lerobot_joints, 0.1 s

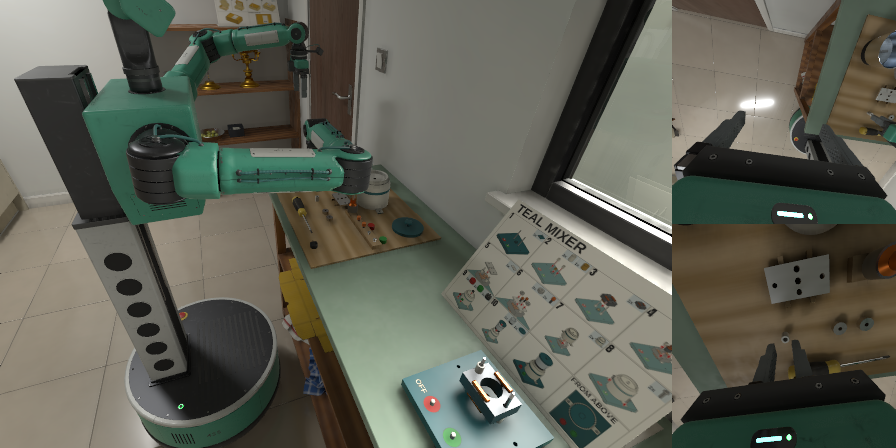R joints 85 7 -94 95 84 -86 87, 507 88 68, 0 -1 -100, 0 -100 1, 23. L joints 133 65 -119 95 108 -98 27, 553 460 312, 0 0 -100, 0 -100 0, 110. Torso joints 604. Base. Camera 183 -943 647, 30 77 -57, 94 -35 3
{"right_j1.pos": 84.7, "right_j2.pos": 7.4, "right_j3.pos": -93.6, "right_j4.pos": 94.6, "right_j5.pos": 84.3, "right_j6.pos": -86.3, "right_j7.pos": 87.4, "right_grip.pos": 21, "left_j1.pos": 132.6, "left_j2.pos": 64.7, "left_j3.pos": -119.4, "left_j4.pos": 94.7, "left_j5.pos": 107.8, "left_j6.pos": -98.5, "left_j7.pos": 26.8, "left_grip.pos": 100, "t1.pos": 603.6, "forward.pos": 0.0, "left.pos": 0.0, "turn_left.pos": 0.0}

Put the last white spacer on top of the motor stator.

{"right_j1.pos": 84.2, "right_j2.pos": 7.5, "right_j3.pos": -93.9, "right_j4.pos": 94.6, "right_j5.pos": 83.7, "right_j6.pos": -85.8, "right_j7.pos": 87.4, "right_grip.pos": 21, "left_j1.pos": 132.7, "left_j2.pos": 64.7, "left_j3.pos": -119.3, "left_j4.pos": 94.7, "left_j5.pos": 107.8, "left_j6.pos": -98.5, "left_j7.pos": 26.8, "left_grip.pos": 100, "t1.pos": 603.6, "forward.pos": 0.0, "left.pos": 0.0, "turn_left.pos": 0.0}
